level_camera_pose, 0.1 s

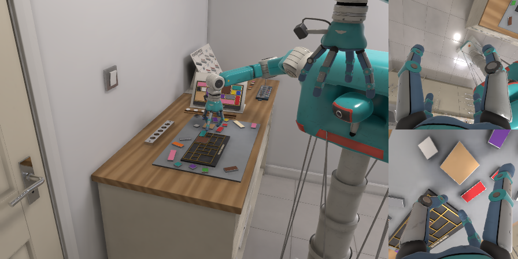R 104 636 1404, 0 100 1, 94 0 -35, 31, tips 0 -23 124, 93 0 111, 0 22 123, -97 0 108. L 298 194 639, 0 100 0, -69 0 73, 126, tips 0 73 123, 73 0 123, 0 -73 123, -73 0 123. Base. Camera 695, 1 43 90, 100 -2 0
R526659601500600501594500465031t500500500i500500500m500500500r500500500 L575548410500600500431500573126t500500500i500500500m500500500r500500500 B500500500

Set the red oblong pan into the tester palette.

R533660607500600501592500461032i503500497
